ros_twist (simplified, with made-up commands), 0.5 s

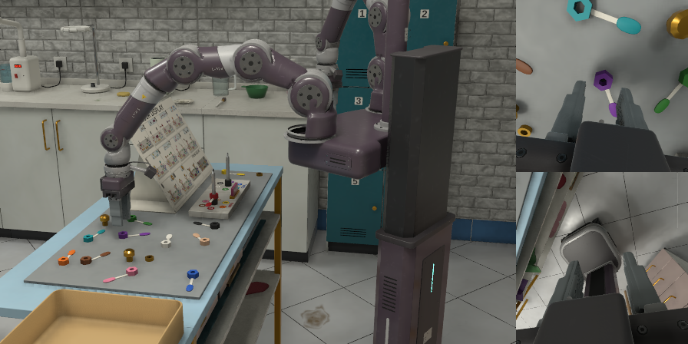R 357 -294 246, 1 -1 -100, -33 -94 0, 48. L 471 476 64, 1 1 -100, 47 -88 0, 38. Base. Camera -841 1406 698, 63 -71 -31, -75 -66 -1

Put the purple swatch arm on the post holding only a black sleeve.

right_twist: {linear: {x: 0.000, y: 0.000, z: 0.000}, angular: {x: 0.00, y: 0.00, z: 0.00}}
right_gripper: {position: 0.048}
left_twist: {linear: {x: 0.003, y: -0.002, z: -0.070}, angular: {x: 0.00, y: 0.00, z: -0.04}}
left_gripper: {position: 0.038}
cmd_vel: {linear: {x: 0.000, y: 0.000}, angular: {z: 0.000}}
